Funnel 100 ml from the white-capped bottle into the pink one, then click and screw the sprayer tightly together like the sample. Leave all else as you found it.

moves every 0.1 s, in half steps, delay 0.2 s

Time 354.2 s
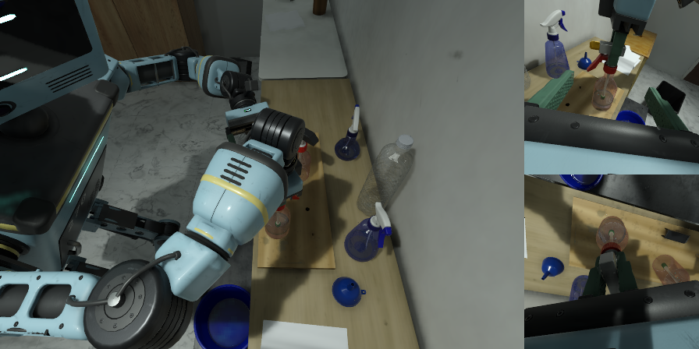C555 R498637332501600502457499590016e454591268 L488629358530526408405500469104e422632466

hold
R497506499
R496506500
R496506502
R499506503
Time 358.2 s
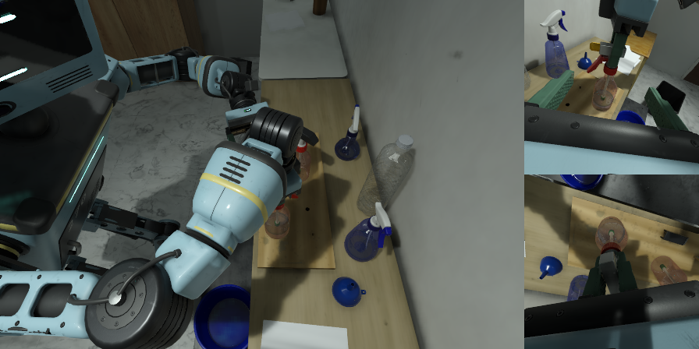C555 R497637333501600501456499590016e454591269 L488629358530526408405500469104e422632466

R501506502500494500500
R500506500500492500500
R500506500500498500500
R502506499500504500500
R502506499500508500500
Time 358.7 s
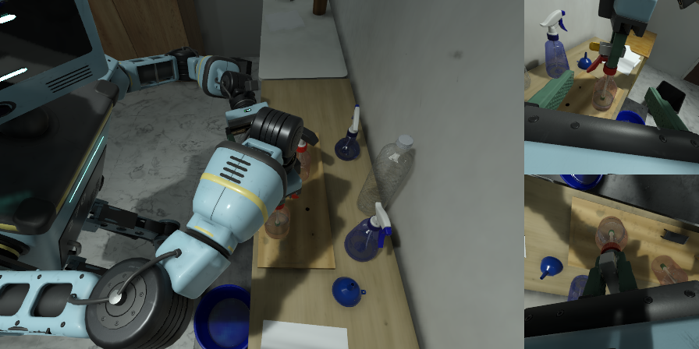C555 R497637333501600501455499590016e454591269 L488629358530526408405500469104e422632466

R500506500500504500500
R502506499500496500500
R501506497500492500500
R499506498
R499506498500502500500
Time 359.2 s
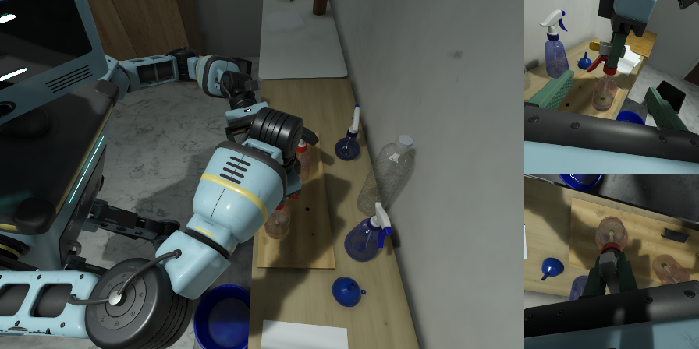C555 R497637333501600501457499590016e454591269 L488629358530526408405500469104e422632466

R499506498498508501500
R498506501
R498506501500498500500
R498506501500494500500
R500506500500494500500
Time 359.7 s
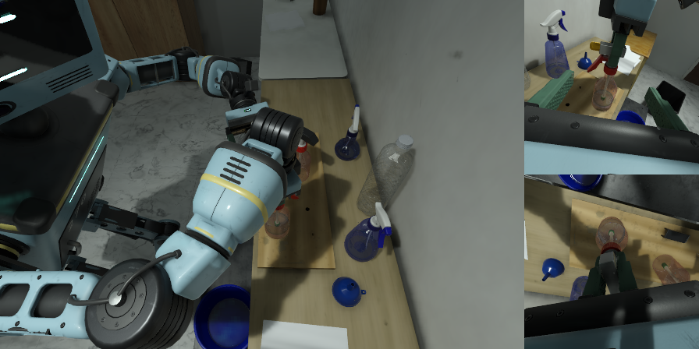C555 R497637333501600501458499591016e454591269 L488629358530526408405500469104e422632466

R501506502500500500500
R500506504500506500500
R501506502498506501500
R503506501500502500500
R503506501500496500500
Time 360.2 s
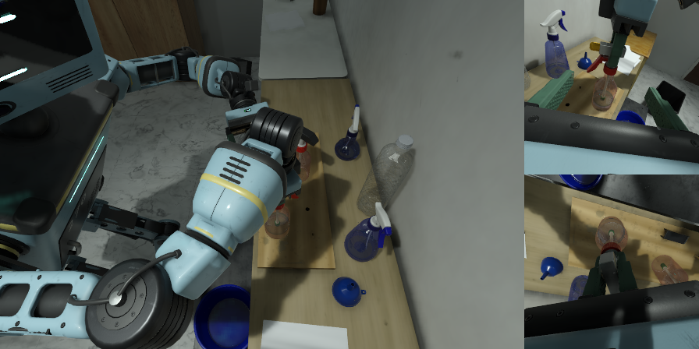C555 R497637333501600501457499590016e454591269 L488629358530526408405500469104e422632466

R501506502500492500500
R502506499500498500500
R502506499502504499500
R501506497502508499500
R501506497500504500500
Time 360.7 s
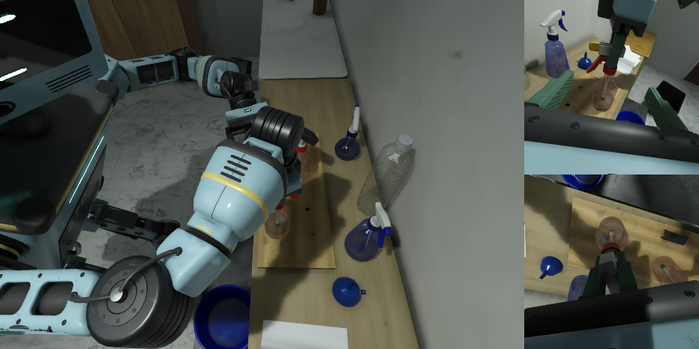C555 R497637333501600500456500590016e454591269 L488629358530526408405500469104e422632466

R501506497500496500500
R501506497500492500500
R498506496
R497506499499504498500
R497506499499508498500
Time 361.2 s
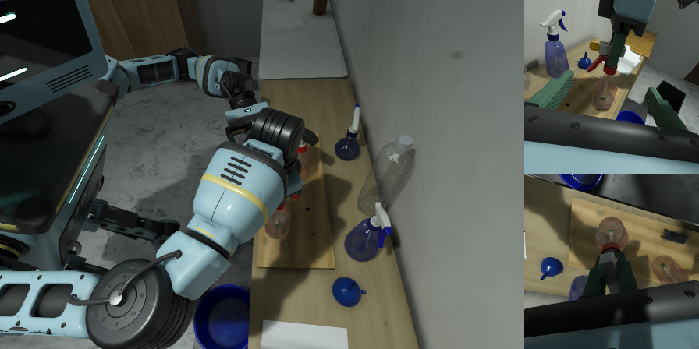C555 R497637332500600502456499590016e454592269 L488629358530526408405500469104e422632466

R498506501498504501500
R499506503498498501500
R499506503498492501500
R497506503
R499506503500502500500
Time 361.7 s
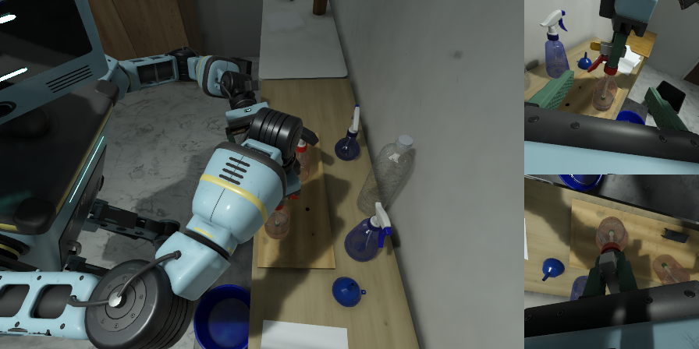C555 R497637333501600501458500591016e454591268 L488629358530526408405500469104e422632466

R499506503500506500500
R501506502501506502500
R502506504501500502500
R503506503500494500500
R503506503502494499500
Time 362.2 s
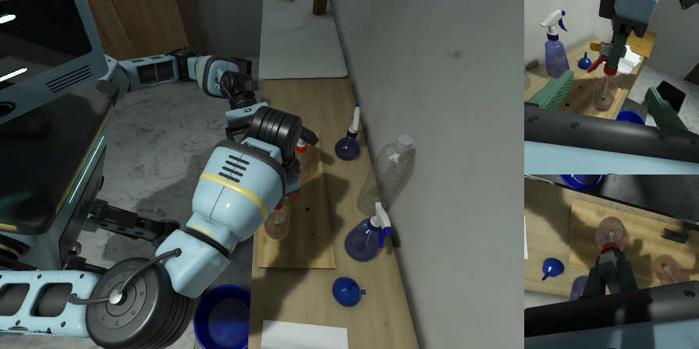C555 R497637333501600501458500591016e454591269 L488629358530526408405500469104e422632466

R501506502502500499500
R501506502500506500500
R503506501500506500500
R504506498
R504506498502496499500
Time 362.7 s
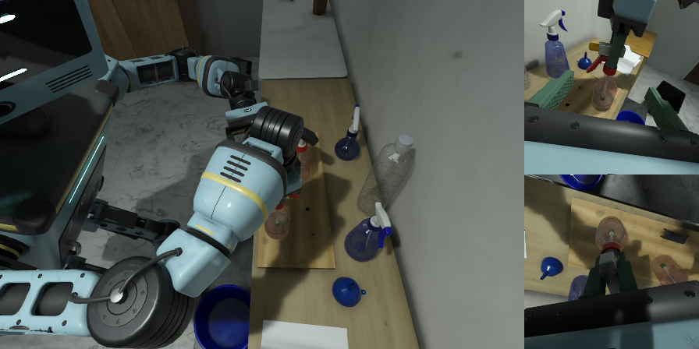C555 R497637333501600501457500590016e454592270 L488629358530526408405500469104e422632466

R502506499502492499500
R500506500500496500500
R501506497500502500500
R502506499500504500500
hold
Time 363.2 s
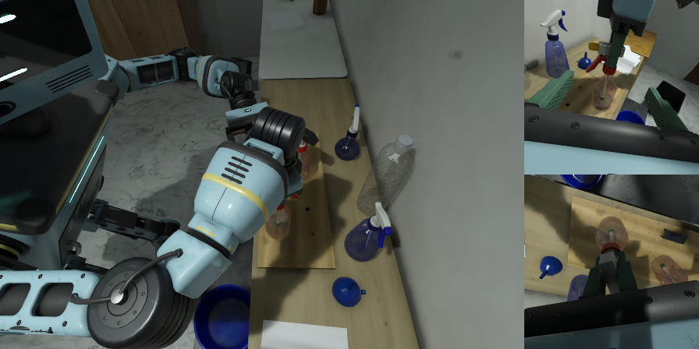C555 R498637333501600501456499590016e454592269 L488629358530526408405500469104e422632466

hold
hold
R501506497499502498500
R498506496499504498500
hold
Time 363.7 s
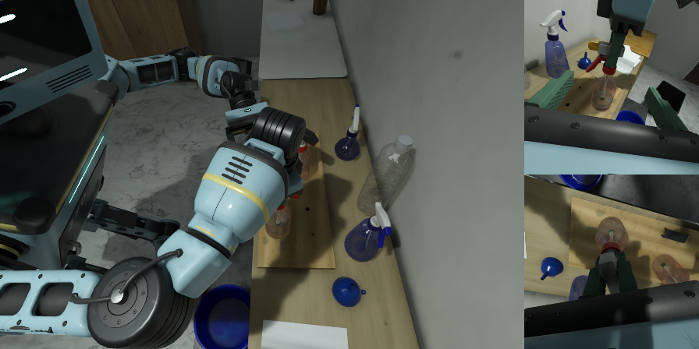C555 R498637333500600501457499590016e454592269 L488629358530526408405500469104e422632466

R498506496500496500500
R498506496498494501500
R498506496498496501500
R499506498
hold
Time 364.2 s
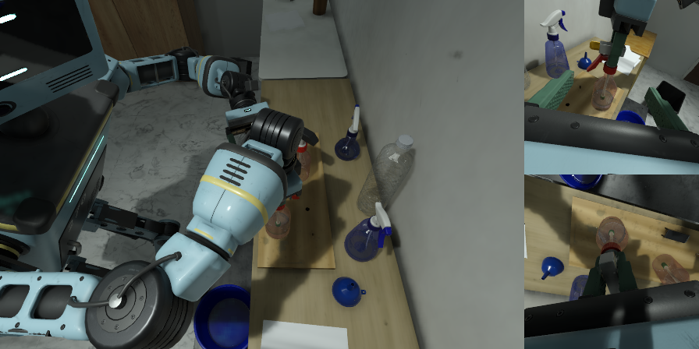C555 R498637332501600502457499590016e454592268 L488629358530526408405500469104e422632466

hold
hold
hold
hold
hold
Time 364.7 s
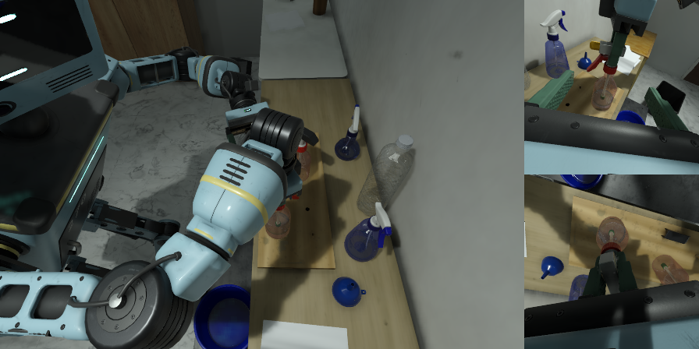C555 R498637332501600501456499590016e454592268 L488629358530526408405500469104e422632466

hold
hold
hold
hold
hold
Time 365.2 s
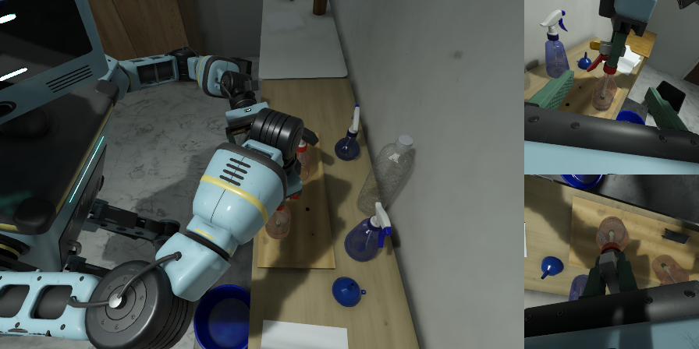C555 R498637332501600501456499590016e454592268 L488629358530526408405500469104e422632466

hold
hold
hold
hold
hold
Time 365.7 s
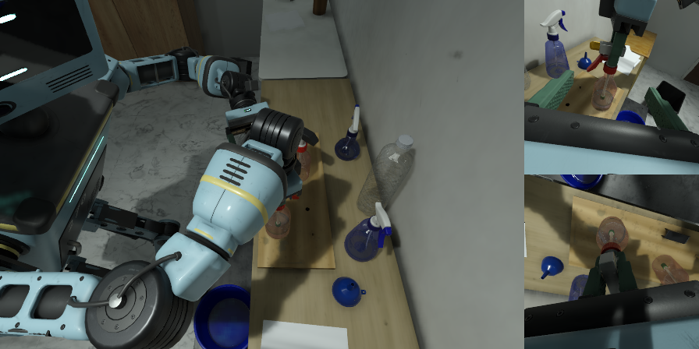C555 R498637332501600501456499590016e454592268 L488629358530526408405500469104e422632466

hold
hold
hold
hold
hold
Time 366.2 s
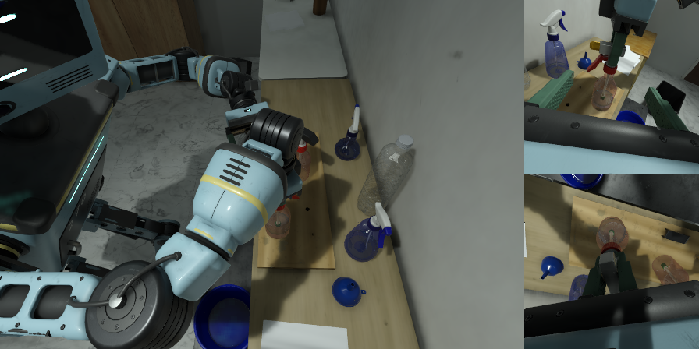C555 R498637332501600501456499590016e454592268 L488629358530526408405500469104e422632466

hold
hold
hold
hold
hold
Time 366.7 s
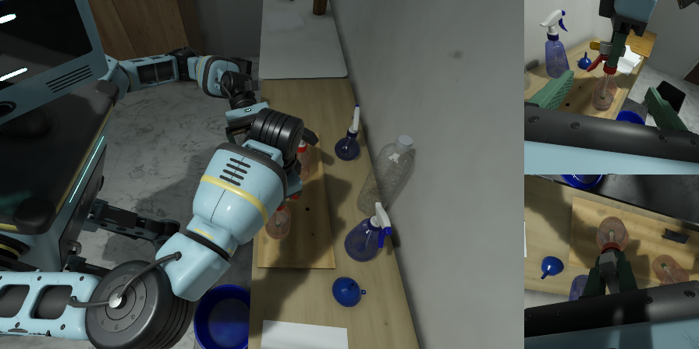C555 R498637332501600501456499590016e454592268 L488629358530526408405500469104e422632466

hold
hold
hold
hold
hold
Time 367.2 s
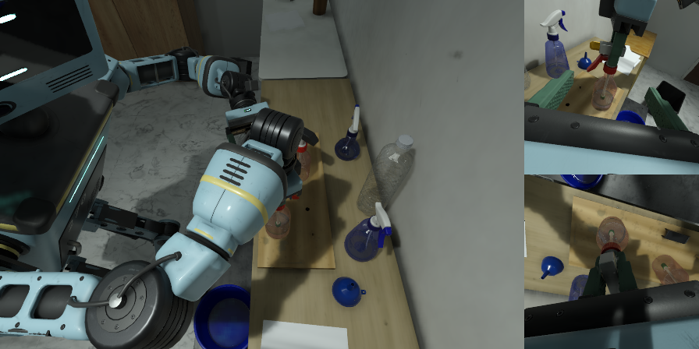C555 R498637332501600501456499590016e454592268 L488629358530526408405500469104e422632466

hold
hold
hold
hold
hold
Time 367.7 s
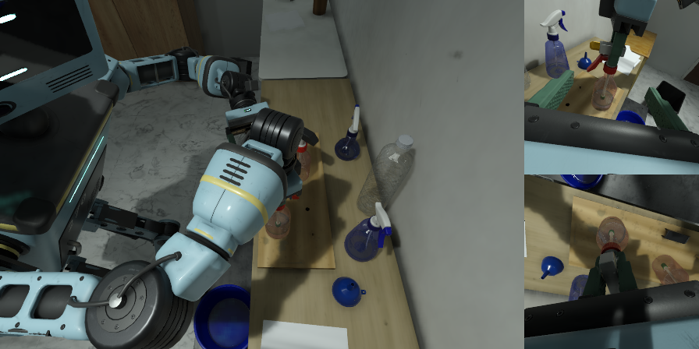C555 R498637332501600501456499590016e454592268 L488629358530526408405500469104e422632466

hold
hold
hold
hold
hold
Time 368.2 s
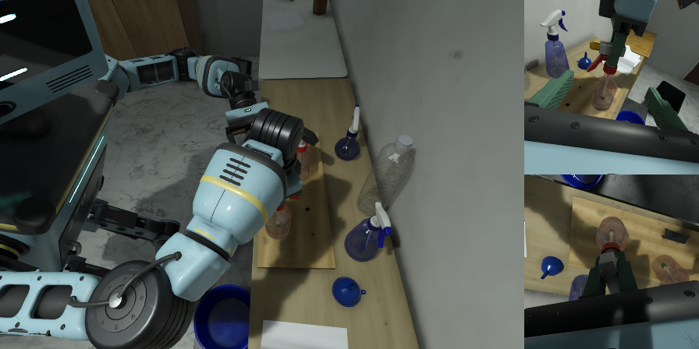C555 R498637332501600501456499590016e454592268 L488629358530526408405500469104e422632466

hold
hold
hold
hold
hold
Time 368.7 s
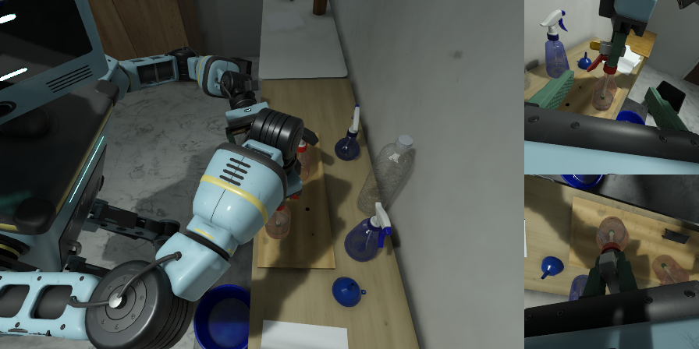C555 R498637332501600501456499590016e454592268 L488629358530526408405500469104e422632466

hold
hold
hold
hold
hold
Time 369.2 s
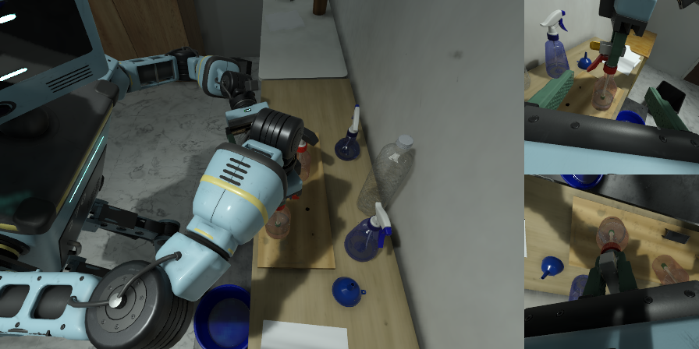C555 R498637332501600501456499590016e454592268 L488629358530526408405500469104e422632466

hold
hold
hold
hold
hold
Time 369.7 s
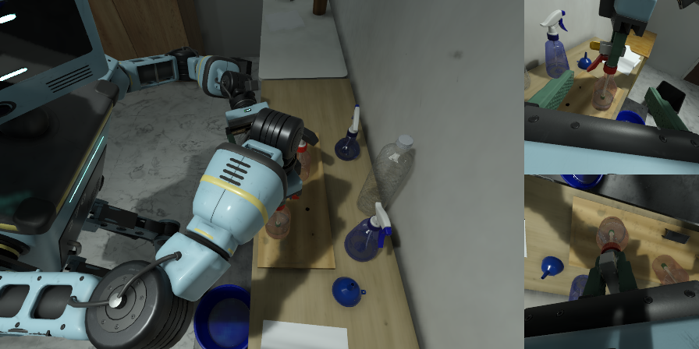C555 R498637332501600501456499590016e454592268 L488629358530526408405500469104e422632466

hold
hold
hold
hold
hold
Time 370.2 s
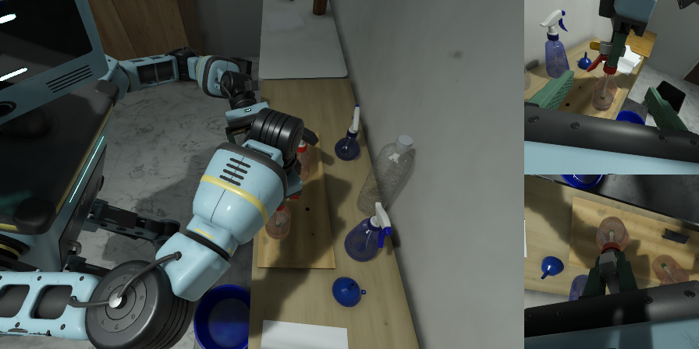C555 R498637332501600501456499590016e454592268 L488629358530526408405500469104e422632466

hold
hold
hold
hold
hold
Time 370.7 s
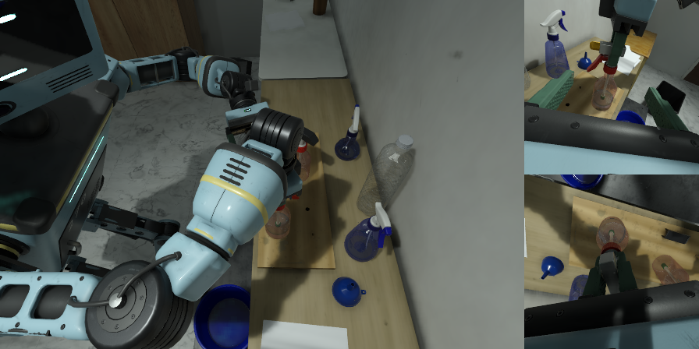C555 R498637332501600501456499590016e454592268 L488629358530526408405500469104e422632466

hold
hold
hold
hold
hold
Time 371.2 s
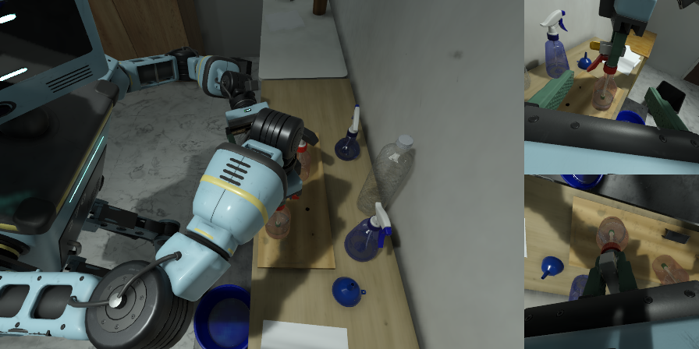C555 R498637332501600501456499590016e454592268 L488629358530526408405500469104e422632466

hold
hold
R499504498 L502508495
R499504498500502500500 L504520488
R499502498 L507538480
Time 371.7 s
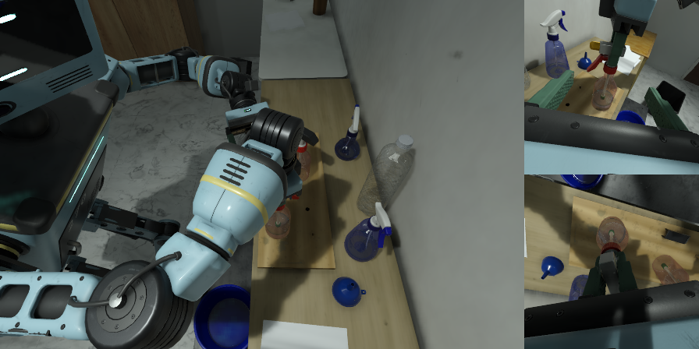C555 R498637332501600501456499590016e454592268 L488629358530526408405500469104e422632466

R500498500 L508554473
R500498500498500501500 L513576462501502502500
R501496502 L515590457
R501496502499500503500 L517596452
L517594447
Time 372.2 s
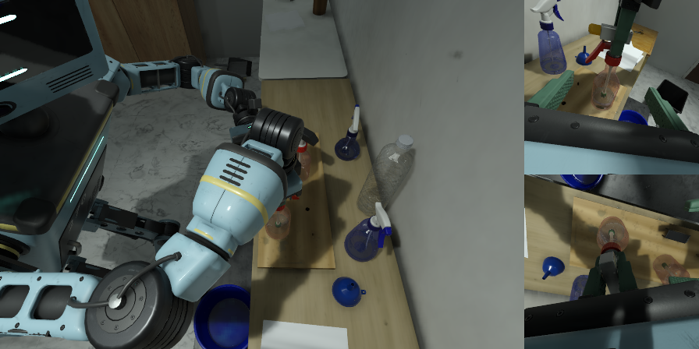C555 R497636332501600501457500590016e454592268 L490641352529526408405500470104e425639461

L518574443
R498500501 L518550443e525524451
L516528455
L511514469
L505504485
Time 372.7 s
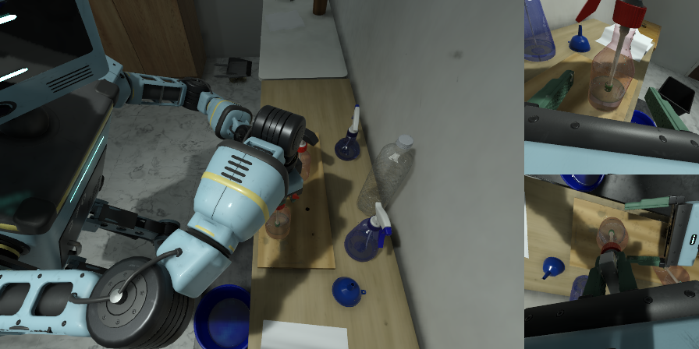C555 R497636332500600500457500590016e454591269 L494661338528526408404500471104e429650448

L502500495
hold
hold
hold
hold
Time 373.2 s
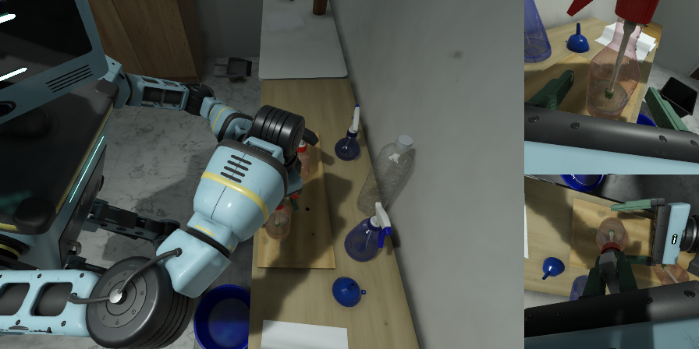C555 R497636332500600500457500590016e454591269 L496663333529526408405500470104e431651444

hold
hold
hold
hold
hold
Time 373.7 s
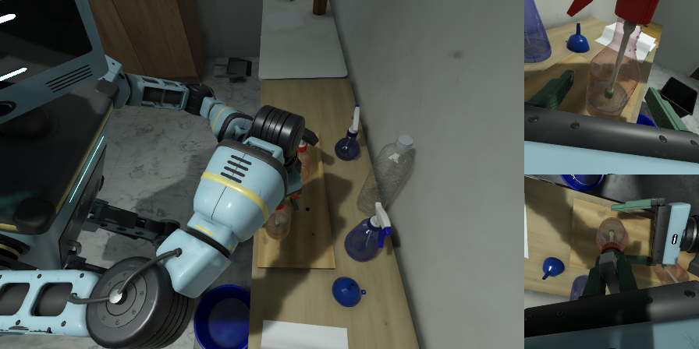C555 R497636332500600500457500590016e454591269 L496663333529526408405500470104e431651444

hold
L501502497
L503504492
L506504482
L508504477
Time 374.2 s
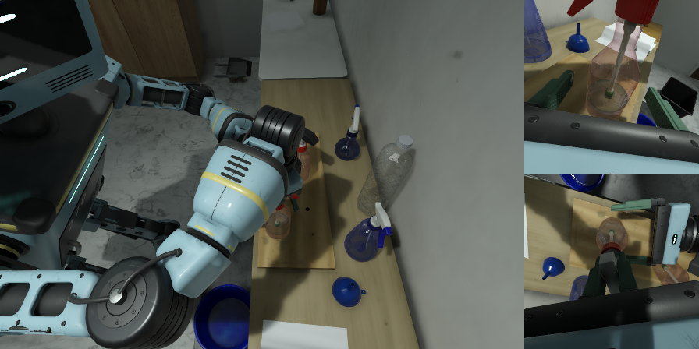C555 R497636332500600500457500590016e454591269 L496663333529526408405500470104e431651444

L506506482
L504504490
L503502497
hold
hold
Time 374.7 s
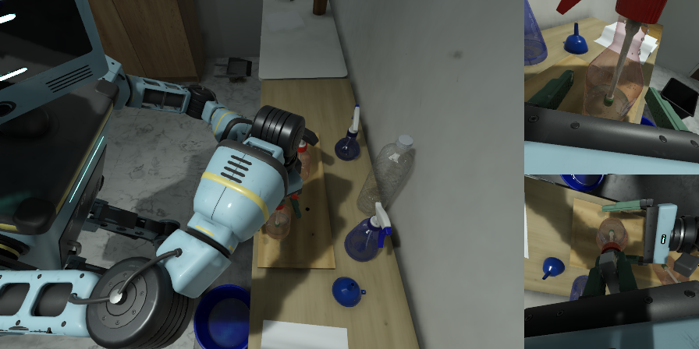C555 R497636332500600500457500590016e454591269 L497664329528526408404500470104e433652440

L500500500500500500494
hold
L500500500500500500494
hold
L500500500500500500494
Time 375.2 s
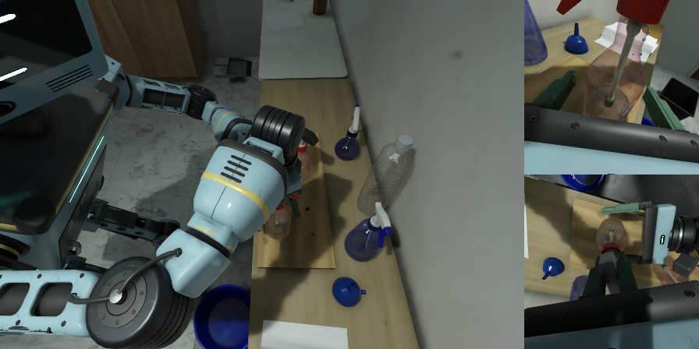C555 R497636332500600500457500590016e454591269 L497665329529526408404500470098e433652440

hold
L500500500500500500494
hold
L500500500500500500494
hold
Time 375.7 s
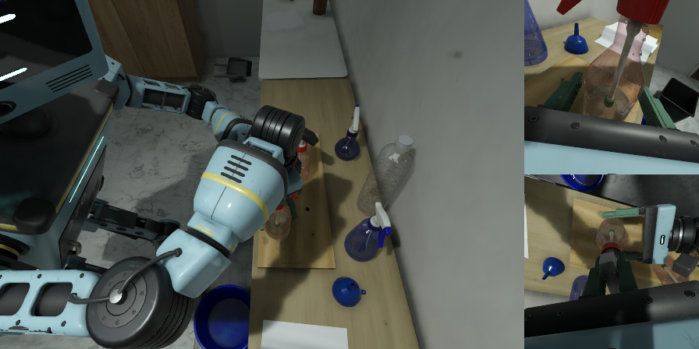C555 R497636332500600500457500590016e454591269 L497665329529526408404500470081e433652440

L500500500500500500494
hold
L500500500500500500494
hold
L500500500500500500494
